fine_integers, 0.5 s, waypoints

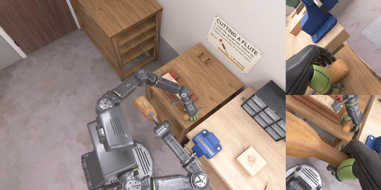R 297 37 1033, -37 10 -92, 91 26 -33, 0, tips 13 52 118, 20 40 121, 5 35 117, -11 44 118, -26 45 107. L 556 83 875, 6 0 -100, -15 99 -1, 60, tips 15 -9 125, 21 -84 125, 5 -84 126, -12 -85 122, -27 -87 109. Base. Camera 107 -254 2278, 14 39 -91, 93 -37 -2
29687,3710,103301,-17051,-21821,2115,0,1279,5161,11773,2013,4014,12115,527,3501,11748,-1084,4395,11820,-2611,4453,10675,55574,8261,87530,-2366,30762,-121,6028,1501,-889,12459,2113,-8418,12514,454,-8416,12553,-1227,-8471,12183,-2741,-8691,10931,0,0,0

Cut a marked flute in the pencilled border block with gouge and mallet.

29720,3753,103501,-16906,-21724,1893,0,1891,7743,10262,1825,2379,11084,467,3469,11781,-1128,4346,11851,-2588,4438,10735,55920,8317,87346,-2142,30787,-134,4337,1514,-1648,12461,2110,-7427,12516,373,-7443,12558,-1224,-7477,12185,-2723,-7851,10940,6,8,1
